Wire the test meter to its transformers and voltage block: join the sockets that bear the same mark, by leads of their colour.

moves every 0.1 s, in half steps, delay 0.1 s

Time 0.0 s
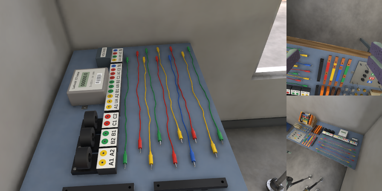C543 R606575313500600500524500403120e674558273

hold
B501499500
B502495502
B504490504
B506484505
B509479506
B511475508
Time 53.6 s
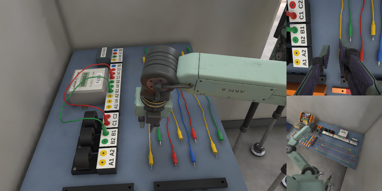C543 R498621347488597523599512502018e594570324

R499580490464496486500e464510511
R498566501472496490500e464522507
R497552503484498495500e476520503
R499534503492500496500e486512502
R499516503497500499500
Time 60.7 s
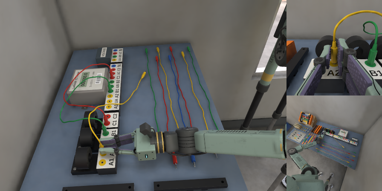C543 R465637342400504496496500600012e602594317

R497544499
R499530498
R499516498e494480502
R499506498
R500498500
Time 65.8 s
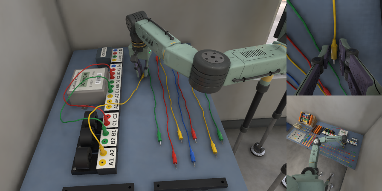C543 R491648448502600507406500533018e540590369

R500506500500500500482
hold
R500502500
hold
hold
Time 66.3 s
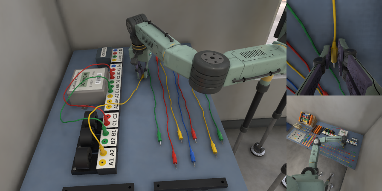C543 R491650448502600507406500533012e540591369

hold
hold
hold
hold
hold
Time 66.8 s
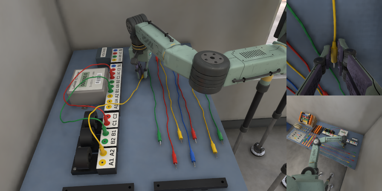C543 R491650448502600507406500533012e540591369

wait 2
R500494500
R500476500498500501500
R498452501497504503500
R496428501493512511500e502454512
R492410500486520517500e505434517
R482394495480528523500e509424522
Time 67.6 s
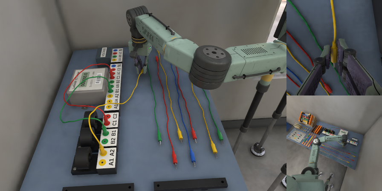C543 R491640448499600504407497537012e540585370

R466386485477534526500e513424523
R448390474474538529500e517430520
R438402469474538529500e517440516
R431412467474540529500
R429416466471540528500e508476506
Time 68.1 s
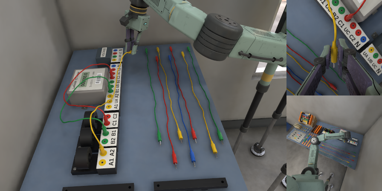C543 R480612443473596487425488566012e544567375

R428418464469540527500e504486505
R425418463467540523500e500496506
R420414460464540520500e497496511
R421418454462534518500e493500517
R423428442457526518500e497500511
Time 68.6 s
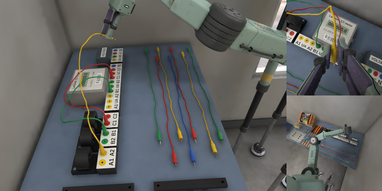C543 R460589433447582477457498590012e545562378

R442466434458516519500e497514490
R487532439461506523500
R528588447467500527500
R548608453477500534500
R553610456487506538500
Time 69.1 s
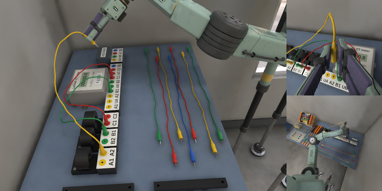C543 R453591417428554457466526590012e547569365

R546604460498518540500
R536596468507528542500
R520586477514536539500
R506574486516538537500
R499564490518536536500e552584433
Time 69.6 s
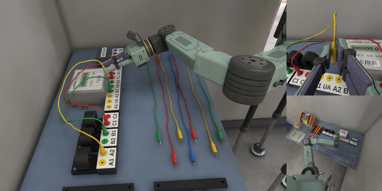C543 R462614409407526473476513596012e557583344

R500558494516532533500
R501552497508520518500
R500538500
R498520501500500500500
hold
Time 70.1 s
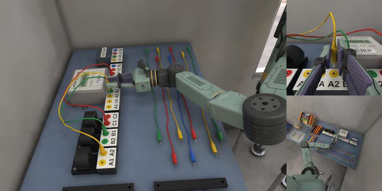C543 R463630407400507497497500600012e566601334

hold
hold
hold
hold
R497506499
R497514497
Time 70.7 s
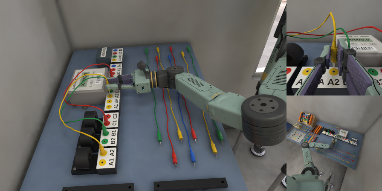C543 R462630407400507496496500600012e566601334

R497522499
R498522501
R500524500
R500526500
R497532499
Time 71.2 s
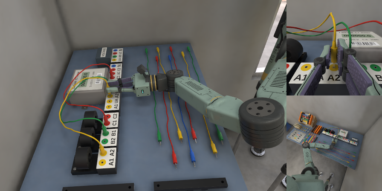C543 R462635407400507496496500600012e566604334

R499536498
R497540499
R497542499
R497526499
R497512499
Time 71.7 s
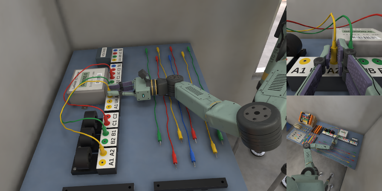C543 R462638407400503496496500600012e566609335

R497502499
R499496498
R500494500
hold
hold
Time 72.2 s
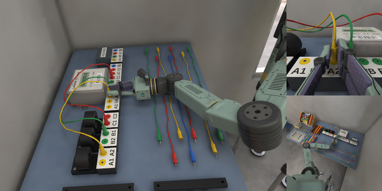C543 R462638407400507497497500600012e566607334

R500500500
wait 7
R500500500500500500510
R500500500500500500506
hold
hold
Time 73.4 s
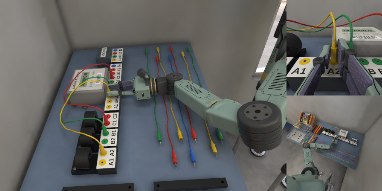C543 R462638407400507496496500600017e566607334

R504498499
R515494500
R528486502
R539466503
R540448502498506501500
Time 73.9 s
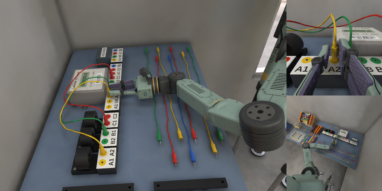C543 R465636407400507496496500600018e567606333

R531446499492524502500
R522450495486544502500
R518458490480554502500
R521462487477554499500
R525468480472552496500
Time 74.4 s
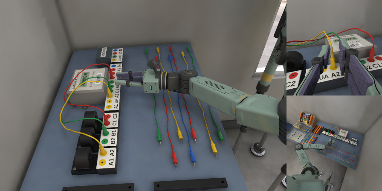C543 R473624406403506522523509597018e583591324

R526476475467550494500
R526484471465546490500
R525490467464542484500
R524494463460540481500
R524496463460538479500
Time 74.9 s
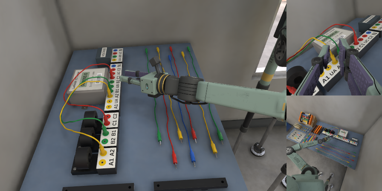C543 R480618400422526557562531572018e602578319

R526498463459536477500
R527498460458534473500
R531498457461534470500e479464519
R536498449461532468500e475496508
R548504433463530468500e481514500
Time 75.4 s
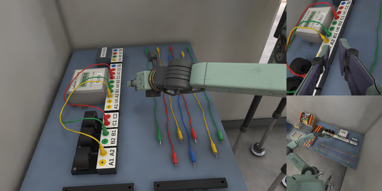C543 R489617388456566561590532530018e601566324

R558506417461526468500e487514498
R563512413456516472500e499508496
R562526416449508476500e503504497
R545554442447502479500e485510500
R524576469445498479500e458512507
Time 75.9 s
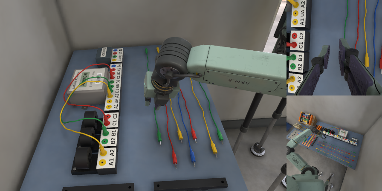C543 R503619368483592536598516507018e601568323

R506580492449496478500e436508518
R499574503456494480500e427512521
R497560505471496486500e443514518
R497546505483498493500
R499524503
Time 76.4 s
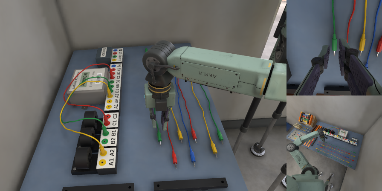C543 R506639364500600495600500506018e586572327

hold
hold
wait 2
R500502500
hold
hold
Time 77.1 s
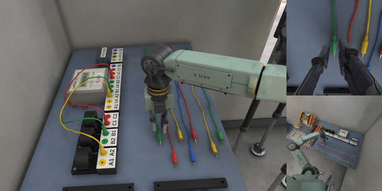C543 R506641364500600493600500507018e585572327

R500504500
R500522500
R500540500499498498500
R500540500
R498530501
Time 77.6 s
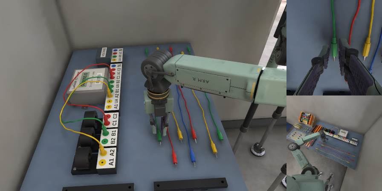C543 R506646364501600493600500507018e585574327

R500516500
R500508500501500502482
hold
R500502500
hold
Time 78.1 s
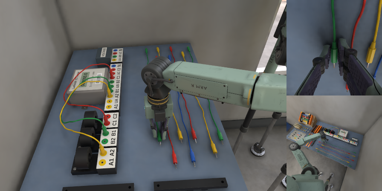C543 R506650364501600493600500507013e584576326

hold
hold
hold
hold
hold
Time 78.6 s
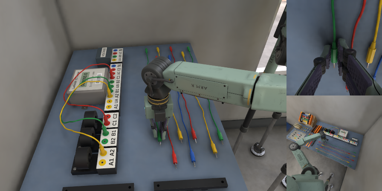C543 R506650364500600493600500508012e584576326

hold
R500498500
R500482500
R500462500503504497500
R499454498520512490500
R501456496536518482500
R501458491546518479500
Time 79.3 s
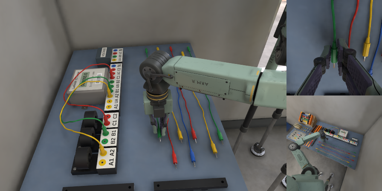C543 R506643364504600499600496503012e585575326

R499454490550514480500
R497456490552504484500
R495458491552494486500
R493460490550482491500
R489462487548474493500
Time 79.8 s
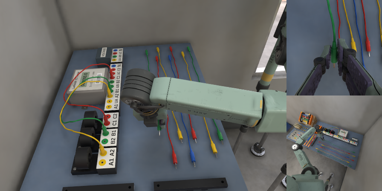C543 R505631362520588543598483491012e582586325

R487466485547468498500
R483472486544464501500
R481480485542462501500
R481484485540460500500
R479488486538458501500
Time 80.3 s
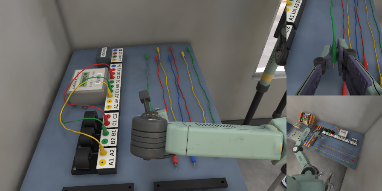C543 R501623358502562579597481512012e588598321

R479490486537458503500
R479494486535458504500e559554488
R479498488535456504500e564556490
R479500488534454502500
R477502486534456502500
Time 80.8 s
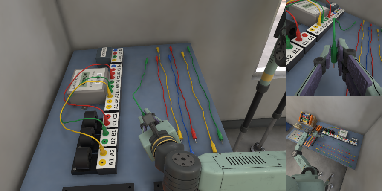C543 R495621354468532589587473541012e603613317

R476504489532456501500
R476504489531454499500
R474502489529450499500
R470502491523450499500
R465502494514448498500
